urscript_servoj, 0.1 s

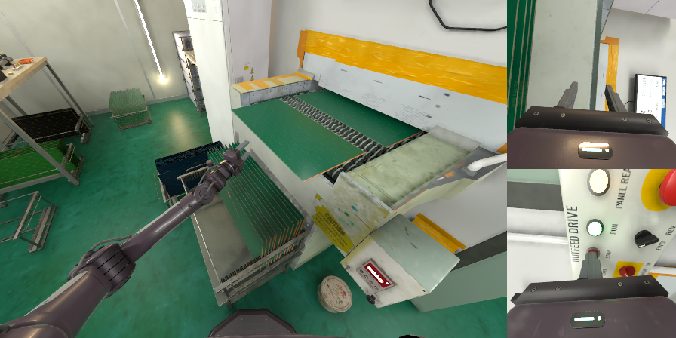R joints 107 99 -54 82 -42 -37 -22, 394 -806 1348, 61 -79 5, -9 -13 -99, 0. L joints 39 23 -54 73 8 4 -45, 728 8 864, 83 -56 6, -3 6 100, 52. Torso joints 606. Base. Head -2 44. Camera 136 -5 1320, 71 -2 -70, -3 -100 0
servoj([1.8698, 1.7339, -0.9441, 1.4304, -0.7262, -0.6470, -0.3918]) # right
rq_move(255) # right
servoj([0.6775, 0.3954, -0.9441, 1.2774, 0.1461, 0.0731, -0.7794]) # left
rq_move(135) # left
set_torso([0.606])
set_base([0.000, 0.000, 0.0000])
set_head([-0.0301, 0.7712])

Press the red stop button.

servoj([1.8642, 1.7192, -0.9426, 1.4078, -0.7118, -0.6441, -0.4071]) # right
set_base([0.000, 0.000, -0.0002])
